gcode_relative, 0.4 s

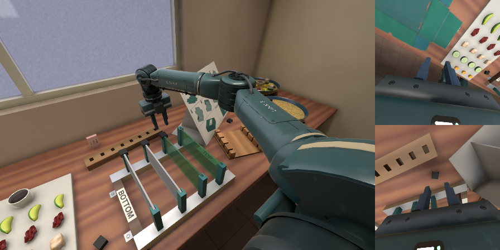R 589 -280 108, -6 -11 -99, -8 -99 11, 35. L 342 417 217, 0 0 -100, 30 -95 0, 35. Base. Camera 99 -52 492, 65 -48 -59, -60 -80 0

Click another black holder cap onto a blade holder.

T1 G91 G1 X-0.6 Y-1.9 Z-35.1 A5.2 B-3.0 C-18.7 S34.6
